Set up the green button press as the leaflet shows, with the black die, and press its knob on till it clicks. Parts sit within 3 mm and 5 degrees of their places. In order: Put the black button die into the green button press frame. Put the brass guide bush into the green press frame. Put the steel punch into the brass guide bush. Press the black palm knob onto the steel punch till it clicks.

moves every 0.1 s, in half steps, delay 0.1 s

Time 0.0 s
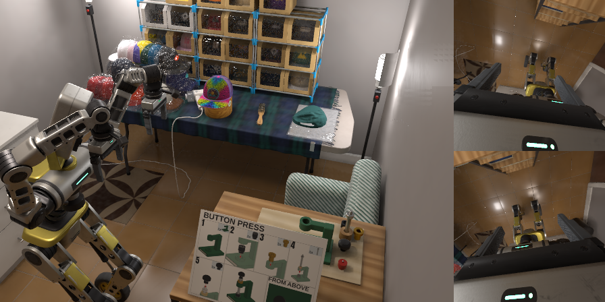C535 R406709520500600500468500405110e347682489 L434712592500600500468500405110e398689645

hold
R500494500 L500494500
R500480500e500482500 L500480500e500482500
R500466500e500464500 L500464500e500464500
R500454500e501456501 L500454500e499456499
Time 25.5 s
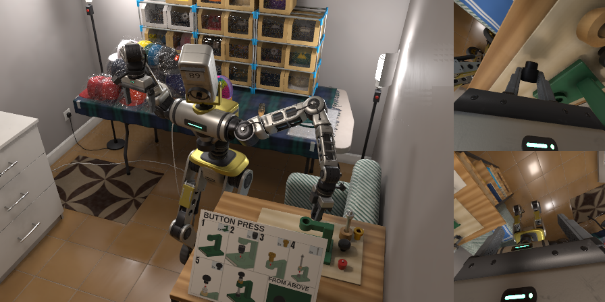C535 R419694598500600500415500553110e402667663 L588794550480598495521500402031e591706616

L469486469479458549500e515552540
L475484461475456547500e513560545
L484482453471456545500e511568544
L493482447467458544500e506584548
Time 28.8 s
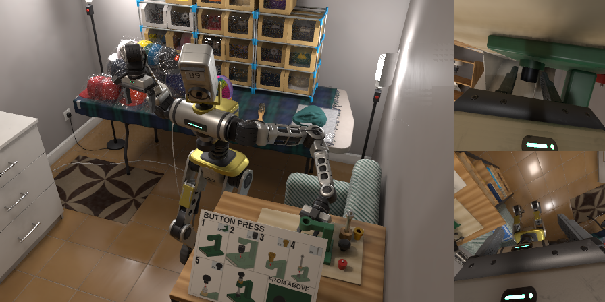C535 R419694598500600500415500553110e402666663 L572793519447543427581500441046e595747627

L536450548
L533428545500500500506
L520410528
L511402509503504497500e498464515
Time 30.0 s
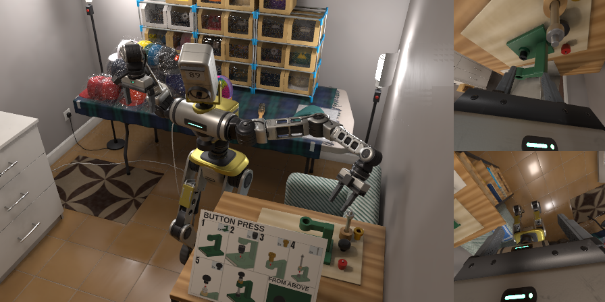C535 R419694598500600500415500553110e401666663 L604760532451583473547499412052e596722609

L588528501517542450500
L582540501511540452500
L565556500507532464500
L543570499503520476500
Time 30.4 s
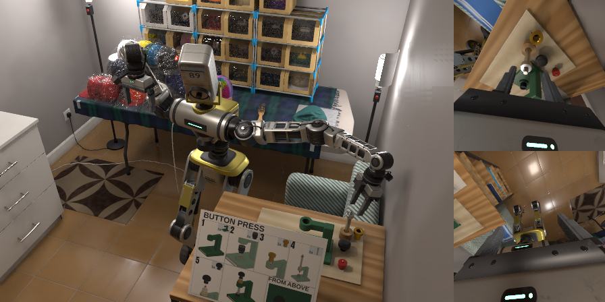C535 R419694598500600500415500553110e402666663 L622766532479598496516500401052e591719592

L521576500501510486500
L507572499
L501558499
L500542500500500500500
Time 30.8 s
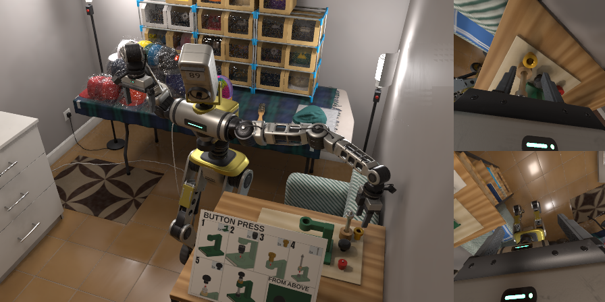C535 R419694598500600500415500553110e402666663 L628782532490600499507500400052e592723591

L500522500
hold
hold
L500512500
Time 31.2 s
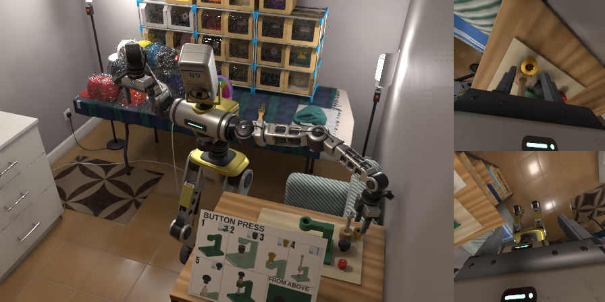C535 R419694598500600500415500553110e402666663 L628788532490600499507500400052e592725591

L500526500
L500530500
L501526501
L501518501
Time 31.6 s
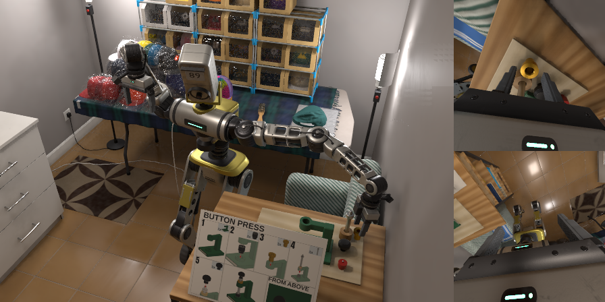C535 R419694598500600500415500553110e402666663 L628792532490600499507500400052e592726590

L500510500500500500460
L499506499500500500460
L500504500500500500460
L500502500500500500490
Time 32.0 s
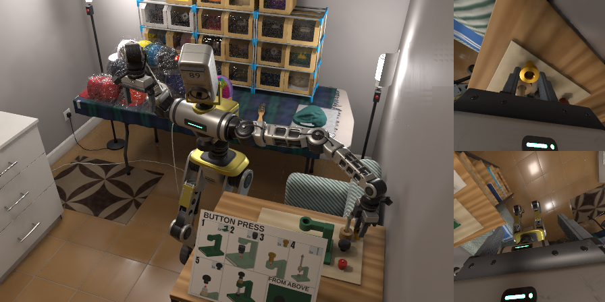C535 R419694598500600500415500553110e402666663 L628795532490600499507500400037e592727590

L500502500500500500490
L500502500500500500490
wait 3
L500474500
L500444500
L500416503
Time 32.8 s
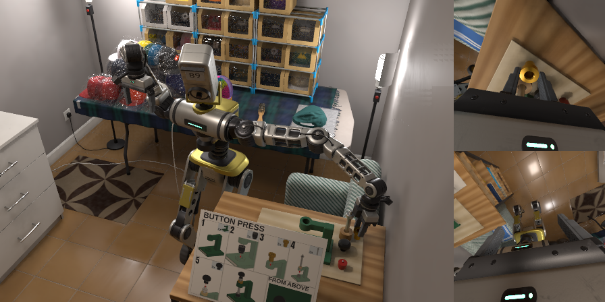C535 R419694598500600500415500553110e402666663 L628793532490600499507500400037e592726590

L499400501
L500392500
L500394500
L492396500e485464481
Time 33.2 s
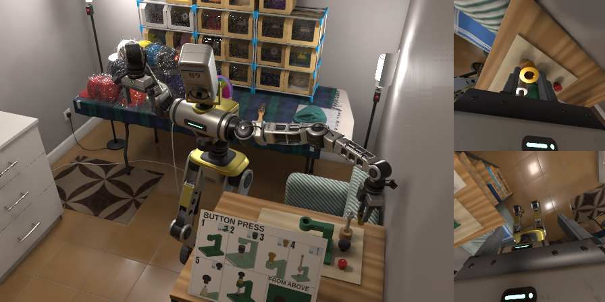C535 R419694598500600500415500553110e402666663 L628772532491600499507500400037e591721591

L480398496e481456482
L457412491500498500500
L433432486
L413462482500496503500
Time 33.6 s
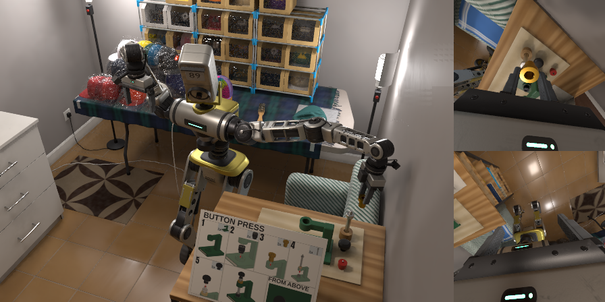C535 R419694598500600500415500553110e402666663 L623750531491600499508500400037e588712589

L402490478500496503500
L398512477500496500500
L396522478500496500500e504498516
L398526480500496503500e501498504
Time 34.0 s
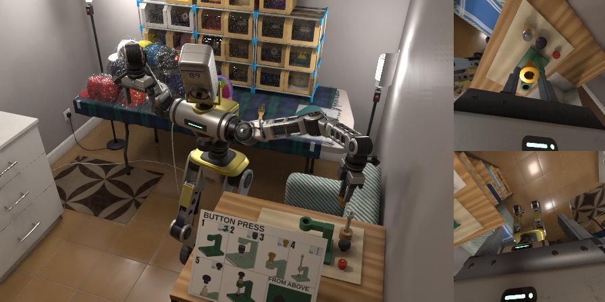C535 R419694598500600500415500553110e402666663 L602746526491600499510500401037e589710594

L399526478500496503500
L405526479499496501500
L417528483
L447530489500498503500
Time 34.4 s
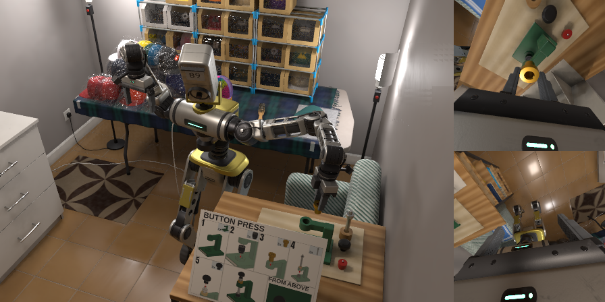C535 R419694598500600500415500553110e402666663 L580752522491600499513500401037e589710594

L478530493
L496520498
hold
hold
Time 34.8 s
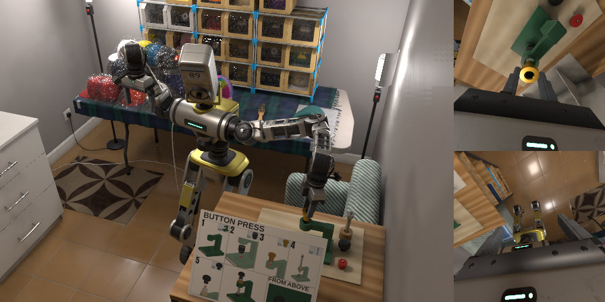C535 R419694598500600500415500553110e402666663 L573758520490599499514500401037e589712592

hold
hold
L500502500
L499508499500500497500
L499510499
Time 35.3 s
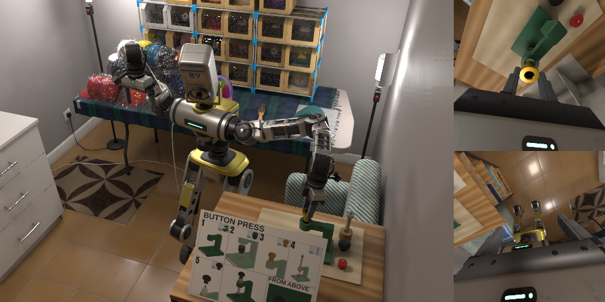C535 R419694598500600500415500553110e402666663 L573758520490600499514500401037e589712592

L500510500
L501508501
L501508501
L500508500
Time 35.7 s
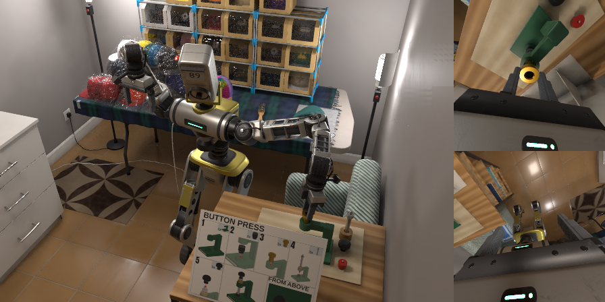C535 R419694598500600500415500553110e402666663 L573761520491600499514500401037e589712592

L500508500
L500508500
L500508500
L500508500
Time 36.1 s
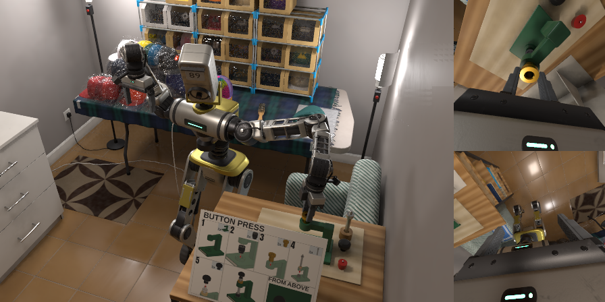C535 R419694598500600500415500553110e402666663 L573763520491600499514500401037e589712592

L500508500
L500510500
L500510500
L500508500
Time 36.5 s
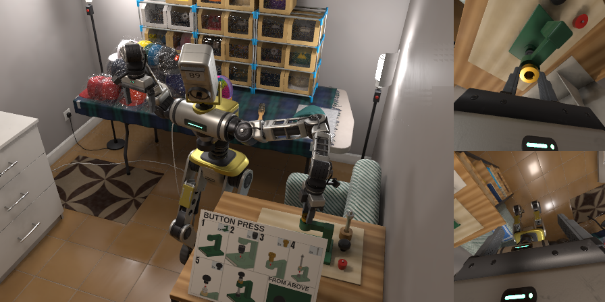C535 R419694598500600500415500553110e402666663 L573765520491600499514500401037e589712592

L500508500
L499508501
L499508501
L500504500
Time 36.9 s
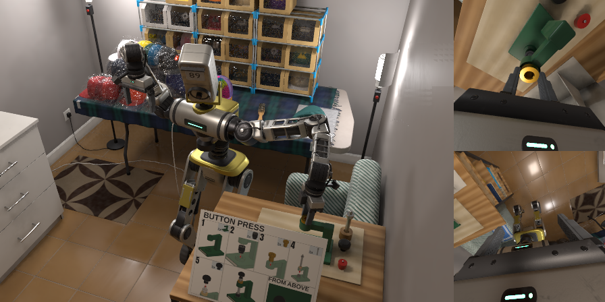C535 R419694598500600500415500553110e402666663 L573767520491600499514500401037e589713592

hold
hold
L500502500500500500516
L500500500
hold
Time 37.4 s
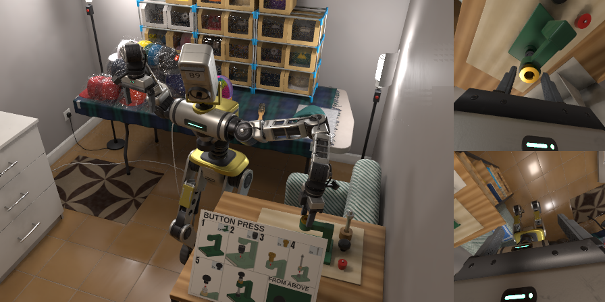C535 R419694598500600500415500553110e402666663 L573767520491600499514500401053e590713592

hold
L507490502
L515472505
L538466512499500499490
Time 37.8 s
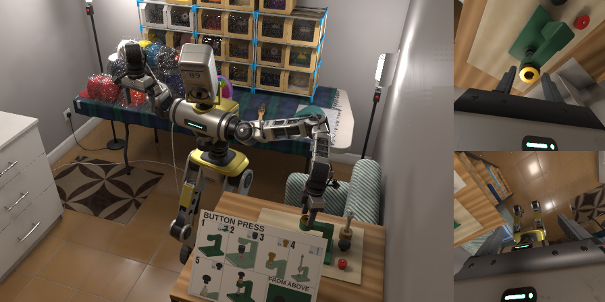C535 R419694598500600500415500553110e402666663 L574766521491600499514500401053e589713592

L570476520500498494500
L592486527500496494500
L598490527500496494500
L598490527502496493500
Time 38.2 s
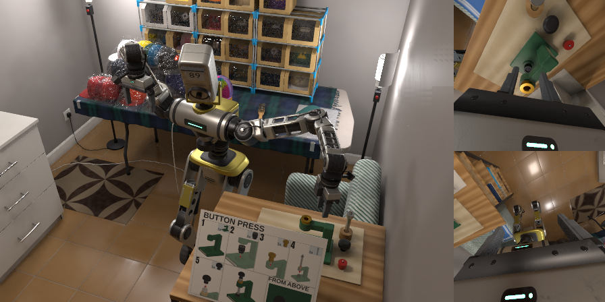C535 R419694598500600500415500553110e402666663 L590761525494600498516499401043e590710597

L596488529
L592492527500498494500
L582498525502498493500
L560508518502498496500
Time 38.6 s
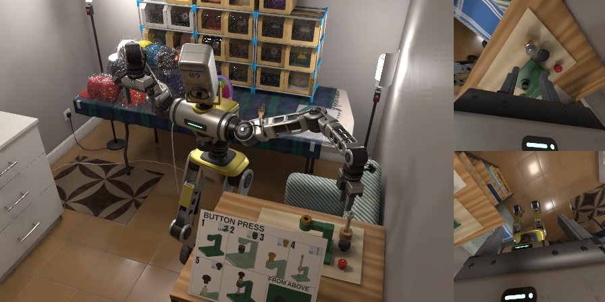C535 R419694598500600500415500553110e402666663 L611759531498600499518499402043e591709600

L528524507500498497500
L508524500
L500512500
hold
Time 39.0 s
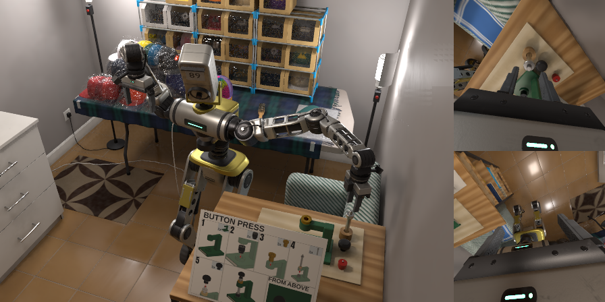C535 R419694598500600500415500553110e402666663 L617763533500600499519500402043e591711601

hold
hold
L500524500
L500548500
L501556499
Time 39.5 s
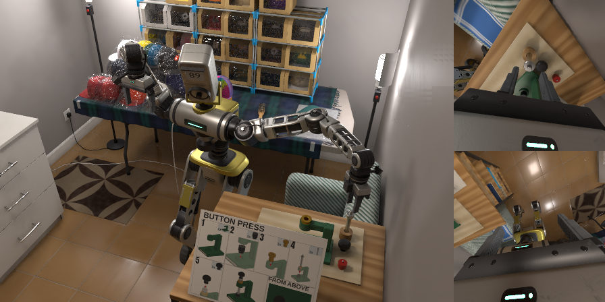C535 R419694598500600500415500553110e402666663 L617765533500600500519499402043e592711601

L500550500
L499532499
L499516499501500499460
L500506500503500500460
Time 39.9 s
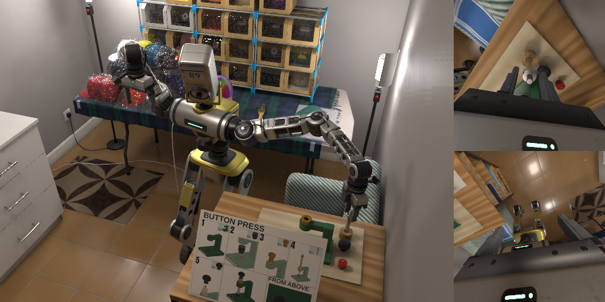C535 R419694598500600500415500553110e402666663 L617775533500600500519500402043e592714601

L500504500500500500473
hold
hold
hold
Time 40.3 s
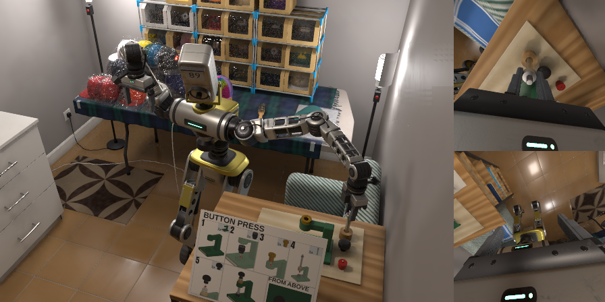C535 R419694598500600500415500553110e402666663 L617776533500600500519500402027e592714601

L500478500
L500450500
L499420501
L492402500
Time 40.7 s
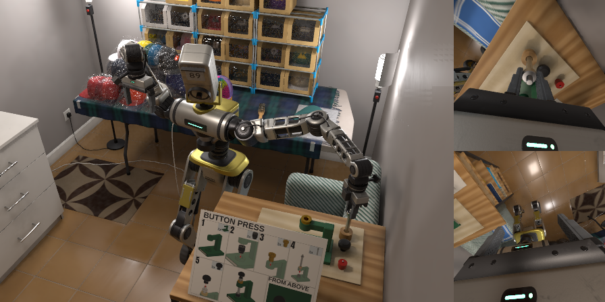C535 R419694598500600500415500553110e402666663 L617771533500600500519500402027e592713601

L479400495
L465406488
L447418483e481466485
L430432480e481466485
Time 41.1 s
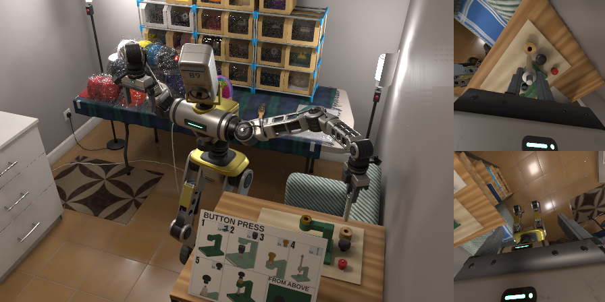C535 R419694598500600500415500553110e402666663 L613749532500600500519500402027e589707599

L418448478e484472485
L412460475e482476484
L408470473e482480481
L408474473501500501500e480480475
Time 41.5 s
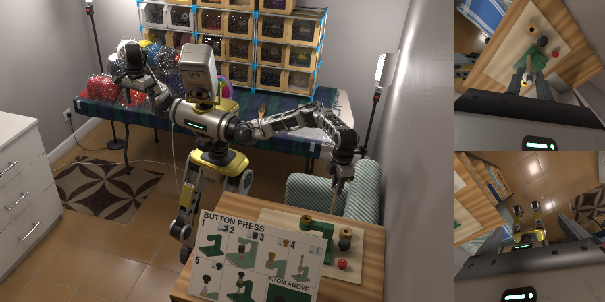C535 R419694598500600500415500553110e402667663 L595737527501600500519500402027e585701596

L413478476e479480474
L423484478e480482478
L453502486e491494487
L482518495e501506499
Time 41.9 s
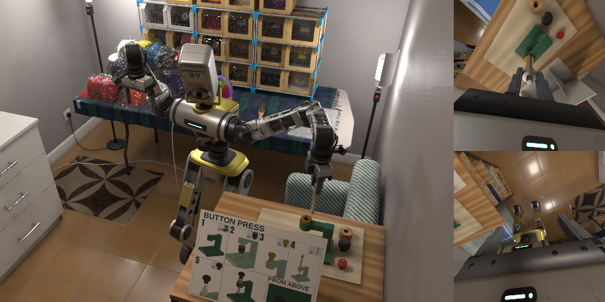C535 R419694598500600500415500553110e402666663 L576733521500600501519501402027e581696590

L496516498e504506502
hold
hold
hold
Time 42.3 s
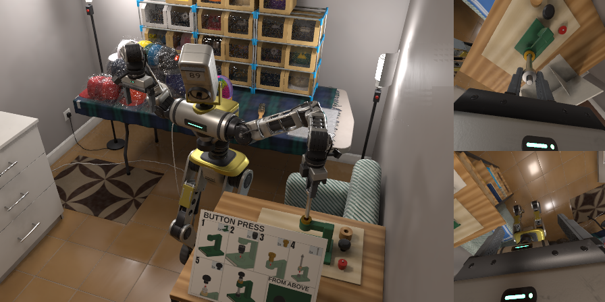C535 R419694598500600500415500553110e402666663 L573735520500600501519501402027e581697590

L500502500
L500506500497500500500
L500508500
L500508500
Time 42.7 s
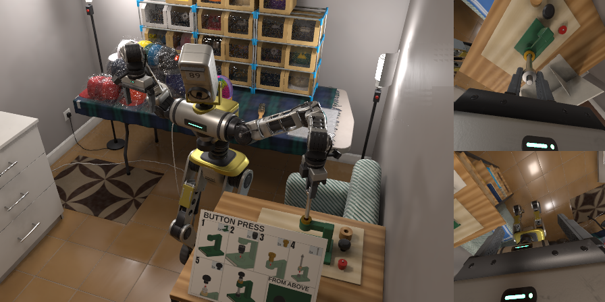C535 R419694598500600500415500553110e402666663 L573736520500600500519500402027e581697590

L500510500
L500514500
L501526501
L500540500
